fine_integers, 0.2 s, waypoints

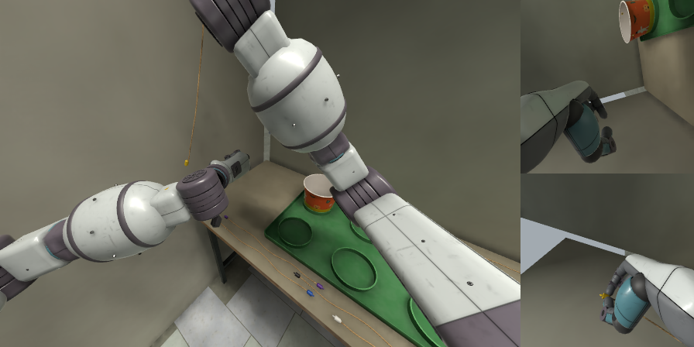R 773 128 1527, 62 74 26, 78 -61 -12, 0, tips 24 44 133, 28 69 135, 9 56 78. L 730 119 1107, 83 49 -28, -53 84 -12, 10, tips 24 -37 133, 26 -80 135, 9 -55 93. Base. Head 0 35. Camera 224 -1 1410, 82 0 -57, 0 -100 0
77271,12785,152685,-14436,-5706,-17747,0,2448,4411,13269,2757,6850,13484,894,5557,7820,73028,11942,110716,-5985,17620,2814,993,2425,-3678,13299,2635,-7967,13530,863,-5455,9295,0,0,0,18,6100

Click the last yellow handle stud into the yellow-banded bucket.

77300,12895,152710,-14433,-5724,-17743,38,2558,5190,12950,2929,6067,13078,894,5560,7812,72996,11863,110663,-5872,17417,2816,998,2425,-3672,13299,2616,-7979,13471,864,-5456,9307,-6,8,2,13,6100
